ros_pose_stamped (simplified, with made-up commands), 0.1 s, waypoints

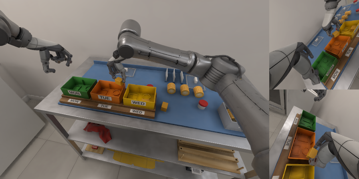R 606 78 133, -12 -17 -98, 57 80 -21, 21, tips 14 25 134, 16 76 136, 7 49 68, -12 47 60. L 585 326 210, 0 0 -100, -82 58 0, 30, tips 14 -19 122, 17 -83 124, 7 -47 80, -11 -44 71. Base. Head 0 42. Camera 139 2 488, 74 0 -67, 0 -100 0
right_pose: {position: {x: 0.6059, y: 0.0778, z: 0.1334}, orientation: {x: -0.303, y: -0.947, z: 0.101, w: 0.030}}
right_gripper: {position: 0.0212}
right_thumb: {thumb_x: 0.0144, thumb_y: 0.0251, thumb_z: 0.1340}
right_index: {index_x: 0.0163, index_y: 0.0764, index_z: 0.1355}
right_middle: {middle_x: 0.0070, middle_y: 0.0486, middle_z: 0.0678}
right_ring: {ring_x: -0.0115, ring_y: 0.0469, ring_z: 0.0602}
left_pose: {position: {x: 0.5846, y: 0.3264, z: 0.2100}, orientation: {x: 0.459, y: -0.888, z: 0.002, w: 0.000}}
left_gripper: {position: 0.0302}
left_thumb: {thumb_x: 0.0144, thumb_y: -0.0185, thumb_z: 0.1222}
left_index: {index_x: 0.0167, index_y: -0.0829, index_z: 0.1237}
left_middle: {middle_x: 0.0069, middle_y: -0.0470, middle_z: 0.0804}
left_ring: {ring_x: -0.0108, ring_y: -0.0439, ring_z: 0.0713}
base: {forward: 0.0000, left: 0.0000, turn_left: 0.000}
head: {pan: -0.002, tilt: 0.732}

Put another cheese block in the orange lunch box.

right_pose: {position: {x: 0.5864, y: 0.0922, z: 0.1376}, orientation: {x: -0.223, y: -0.969, z: 0.104, w: 0.022}}
right_gripper: {position: 0.0069}
right_thumb: {thumb_x: 0.0143, thumb_y: 0.0333, thumb_z: 0.1330}
right_index: {index_x: 0.0170, index_y: 0.0679, index_z: 0.1338}
right_middle: {middle_x: 0.0070, middle_y: 0.0481, middle_z: 0.0682}
right_ring: {ring_x: -0.0111, ring_y: 0.0462, ring_z: 0.0603}
left_pose: {position: {x: 0.5847, y: 0.3257, z: 0.2102}, orientation: {x: 0.454, y: -0.891, z: 0.001, w: 0.002}}
left_gripper: {position: 0.0301}
left_thumb: {thumb_x: 0.0141, thumb_y: -0.0185, thumb_z: 0.1222}
left_index: {index_x: 0.0165, index_y: -0.0834, index_z: 0.1237}
left_middle: {middle_x: 0.0062, middle_y: -0.0470, middle_z: 0.0801}
left_ring: {ring_x: -0.0107, ring_y: -0.0439, ring_z: 0.0714}
